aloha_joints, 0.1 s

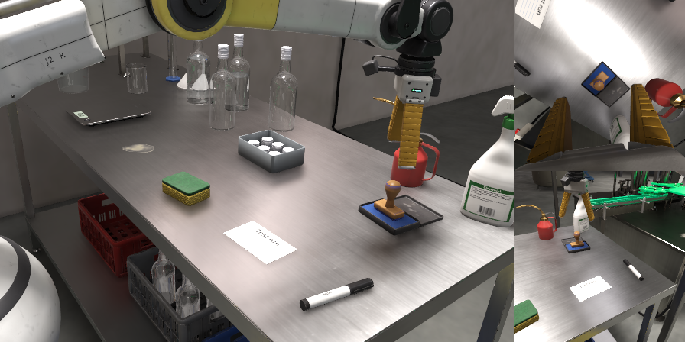R joints 53 73 97 0 89 35, 513 -643 149, 1 -1 -100, 100 4 1, 111. Torso joints 247. Camera -410 -465 522, 90 10 -43, 13 -99 4
[0.928, 1.281, 1.695, 0.004, 1.562, 0.605, 1.00, 0.247]

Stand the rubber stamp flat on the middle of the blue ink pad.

[0.928, 1.266, 1.660, 0.004, 1.561, 0.605, 1.00, 0.247]
